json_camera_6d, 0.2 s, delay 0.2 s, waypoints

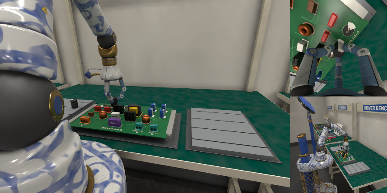R -140 9 674, 4 94 34, 26 -33 91, 24, tips 0 -20 146, 17 10 146, -17 10 146. Base. Camera 299, -4 -94 -33
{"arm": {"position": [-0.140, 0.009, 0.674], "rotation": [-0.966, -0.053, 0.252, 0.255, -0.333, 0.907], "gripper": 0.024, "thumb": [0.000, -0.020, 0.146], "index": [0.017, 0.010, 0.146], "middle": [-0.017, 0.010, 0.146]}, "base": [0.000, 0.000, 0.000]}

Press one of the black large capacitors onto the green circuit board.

{"arm": {"position": [-0.140, 0.017, 0.677], "rotation": [-0.964, -0.058, 0.259, 0.264, -0.327, 0.907], "gripper": 0.008, "thumb": [0.000, 0.010, 0.128], "index": [-0.018, -0.012, 0.117], "middle": [0.016, -0.010, 0.119]}, "base": [0.000, 0.000, 0.000]}
